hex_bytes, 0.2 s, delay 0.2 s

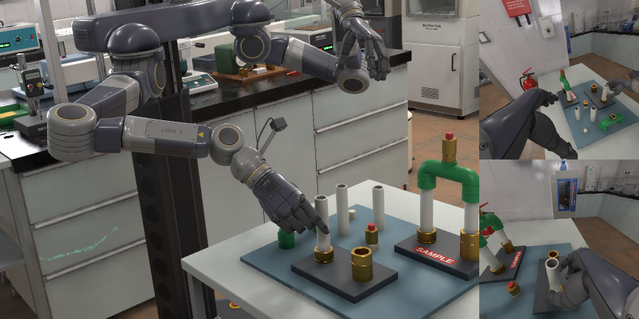R 101 522 1078, 60 79 13, 24 -3 -97, 26, tips 15 19 124, 16 75 125, 6 44 74, -10 41 65, -22 40 58. L 236 303 1391, -29 90 -32, -60 9 79, 96, tips 15 12 123, 21 -106 124, 4 -106 125, -13 -107 122, -28 -104 102. Base. Camera 629, -3 33 94, 100 10 0

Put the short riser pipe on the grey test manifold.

8178076FC800800800BB98008008008008008008008008008008008008077FA80E800800800800800800000800800800800800800800800800800800800800800800800800800
